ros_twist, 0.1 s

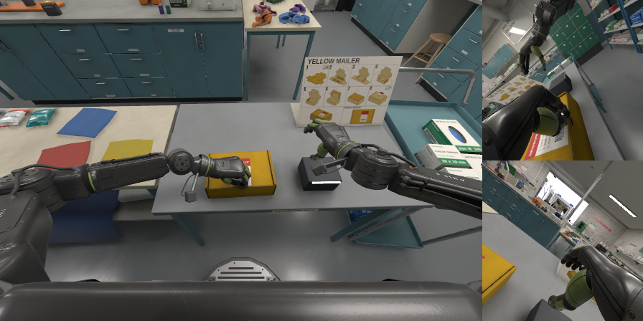R 473 -221 998, 46 10 -88, 87 13 47, 70, tips 15 4 124, 21 89 125, 4 89 125, -12 90 122, -27 90 109. L 388 -7 889, 4 -38 -92, -11 92 -39, 0, tips 15 -45 122, 22 -53 126, 4 -48 124, -12 -51 121, -27 -53 109. Base. Head 0 54. Camera 94 -1 1430, 59 0 -81, 0 -100 0

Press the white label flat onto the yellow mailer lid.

right_twist: {linear: {x: 0.003, y: -0.003, z: -0.002}, angular: {x: 0.00, y: 0.00, z: 0.00}}
right_gripper: {position: 0.070}
right_thumb: {thumb_x: 0.000, thumb_y: 0.000, thumb_z: 0.000}
right_index: {index_x: 0.000, index_y: 0.000, index_z: 0.000}
right_middle: {middle_x: 0.000, middle_y: 0.000, middle_z: 0.000}
right_ring: {ring_x: 0.000, ring_y: 0.000, ring_z: 0.000}
right_little: {little_x: 0.000, little_y: 0.000, little_z: 0.000}
left_twist: {linear: {x: 0.013, y: 0.053, z: 0.133}, angular: {x: 0.00, y: 0.00, z: 0.00}}
left_gripper: {position: 0.000}
left_thumb: {thumb_x: 0.000, thumb_y: 0.000, thumb_z: 0.000}
left_index: {index_x: 0.000, index_y: 0.000, index_z: 0.000}
left_middle: {middle_x: 0.000, middle_y: 0.000, middle_z: 0.000}
left_ring: {ring_x: 0.000, ring_y: 0.000, ring_z: 0.000}
left_little: {little_x: 0.000, little_y: 0.000, little_z: 0.000}
cmd_vel: {linear: {x: 0.000, y: 0.000}, angular: {z: 0.00}}
head: {pan: 0.00, tilt: 0.00}
